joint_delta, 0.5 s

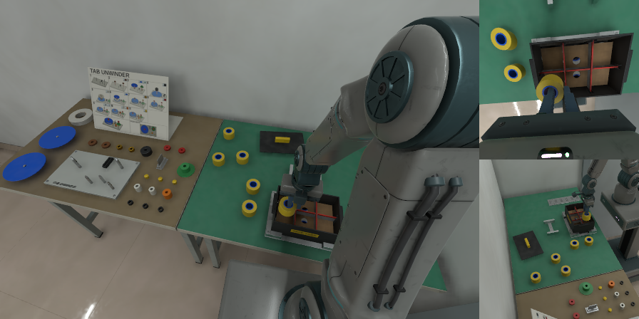R joints -12 14 -4 141 2 25 10, 365 46 949, 0 0 -100, -6 -100 0, 18. Torso joints 563. Base. Camera -1 163 1570, 64 11 -76, 17 -99 0

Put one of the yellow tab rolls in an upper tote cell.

R500500500499500500499499 B489500500
